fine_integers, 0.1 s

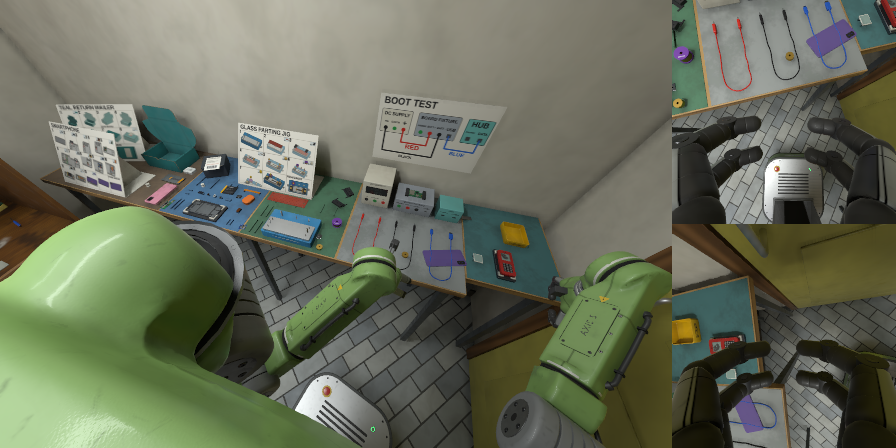R 592 -336 187, 30 -21 -93, -95 -18 -26, 24, tips 18 -20 130, 18 20 131, -18 20 131, -18 -20 131. L 424 90 193, 51 0 -86, 0 -100 0, 45, tips 18 30 131, 18 -31 131, -18 -31 131, -18 30 131. Base. Camera 93 41 778, 54 35 -76, 54 -84 0
59207,-33585,18696,-23183,19853,-5769,2448,1842,-2033,13035,1842,2015,13065,-1842,2016,13066,-1842,-1959,13067,42415,9006,19265,30296,-24,8225,4502,1842,3045,13072,1842,-3057,13051,-1842,-3056,13051,-1842,3049,13052,0,0,0

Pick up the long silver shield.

59162,-33603,18706,-23203,19864,-5743,2459,1842,-2029,13035,1842,1983,13071,-1842,1984,13071,-1842,-1937,13071,42372,8986,19281,30296,-22,8221,4551,1842,3039,13072,1842,-3001,13010,-1842,-3001,13010,-1842,3095,13009,1865,84,174
